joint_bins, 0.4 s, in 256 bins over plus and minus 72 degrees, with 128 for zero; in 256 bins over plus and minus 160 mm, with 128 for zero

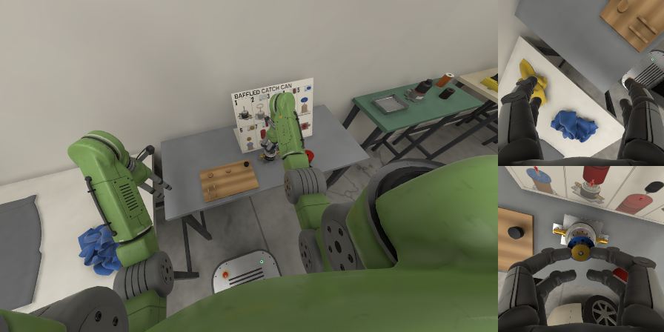R joints 11 2 69 32 133 130 -163, 553 -291 91, -1 0 -100, 25 -97 0, 21, tips 19 -19 130, 18 19 131, -18 15 130, -18 -15 130. L joints 5 -28 81 76 117 151 150, 483 235 196, 26 3 -97, -76 -61 -22, 126, tips 18 74 147, 18 -74 147, -18 -74 147, -18 74 147. Torso joints 760. Base. Head -17 57. Camera 100 -21 743, 51 -16 -84, -30 -95 0

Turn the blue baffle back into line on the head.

127 128 123 135 126 132 161 6 128 134 126 128 119 125 128 120 125 128 136 125 128 128 128 128 128 128 128 255 128 128 128 128 128 128 128 128 128 128 128 128 128 128 128 128 128 128
